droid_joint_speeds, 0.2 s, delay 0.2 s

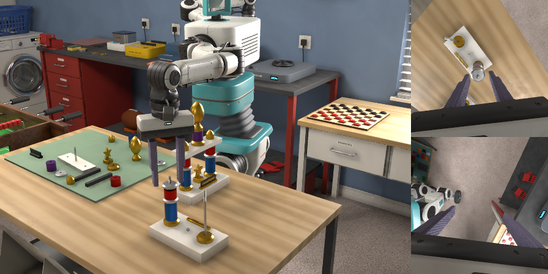R joints 105 6 67 127 65 97 43, 138 -506 1093, 0 0 -100, 0 -100 0, 128. L joints 83 141 -85 61 -85 93 -125, -144 751 1012, 1 0 -100, 71 71 1, 51. Torso joints 395. Base. Camera -684 1619 1506, 42 -84 -35, -90 -44 -1

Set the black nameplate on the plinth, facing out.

[-0.01, 0.01, 0.01, 0.00, 0.01, -0.01, 0.00, 0.00, 0.04, -0.02, -0.01, 0.76, 0.01, -0.06, 1.46, 0.31, 0.004, 0.000, 0.000, 0.00]
